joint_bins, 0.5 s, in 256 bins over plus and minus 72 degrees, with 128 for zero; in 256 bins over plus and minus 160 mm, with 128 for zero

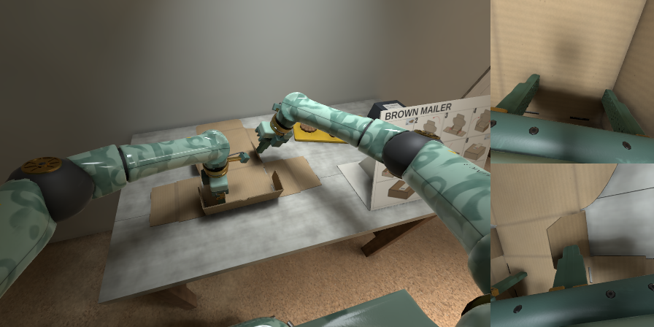R joints 73 33 -72 65 104 -74 42, 632 -196 57, 21 37 -90, 10 -93 -36, 0. L joints 85 -1 -104 63 108 -85 -1, 511 -27 15, 0 0 -100, -100 4 0, 90. Torso joints 300. Base. Head -14 49. Camera 155 -19 553, 64 -16 -75, -24 -97 0

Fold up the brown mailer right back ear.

122 117 127 120 119 139 126 0 128 128 128 127 128 128 128 208 128 128 128 128 128 128
